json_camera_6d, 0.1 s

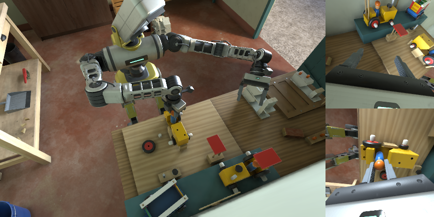R 52 23 858, 5 54 84, 66 62 -43, 27. L 412 -36 831, -21 97 12, -95 -23 20, 90. Base. Camera 918, -5 -54 -84
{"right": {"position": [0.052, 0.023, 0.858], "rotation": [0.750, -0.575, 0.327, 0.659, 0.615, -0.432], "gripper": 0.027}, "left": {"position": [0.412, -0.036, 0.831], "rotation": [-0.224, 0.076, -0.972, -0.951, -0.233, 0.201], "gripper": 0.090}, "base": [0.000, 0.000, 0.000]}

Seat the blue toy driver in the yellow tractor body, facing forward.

{"right": {"position": [0.052, 0.025, 0.862], "rotation": [0.750, -0.575, 0.327, 0.659, 0.615, -0.432], "gripper": 0.017}, "left": {"position": [0.412, -0.036, 0.831], "rotation": [-0.224, 0.076, -0.971, -0.951, -0.233, 0.202], "gripper": 0.090}, "base": [0.000, 0.000, 0.000]}
